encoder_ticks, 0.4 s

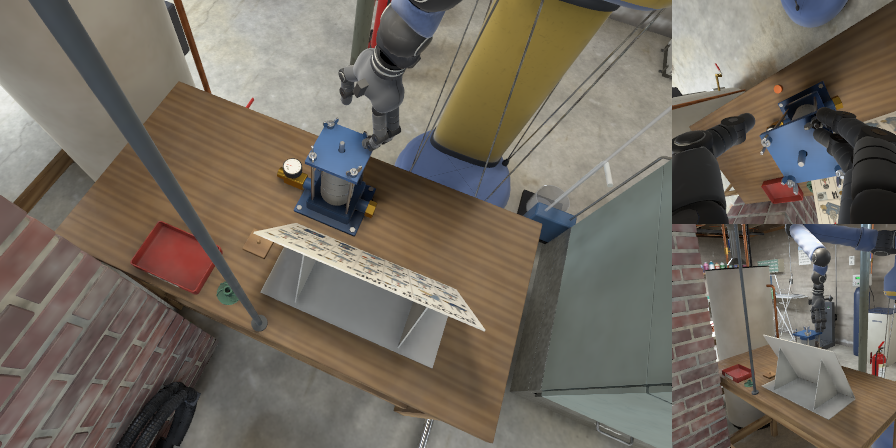R joints 111 43 -129 117 -75 5 102, 620 -345 260, -13 -20 -97, 53 81 -24, 80, tips 0 -50 176, 15 52 178, -15 53 179. Torso joints 874. Base. Camera 1148 -216 900, -40 -11 -91, -39 92 6
3311,2542,577,3384,1191,2108,3204,80,0,-50,176,15,52,178,-15,53,179,874,0,0,2048

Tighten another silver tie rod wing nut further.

3293,2543,588,3363,1182,2164,3376,65,0,-50,176,15,53,178,-15,39,179,874,0,0,2048
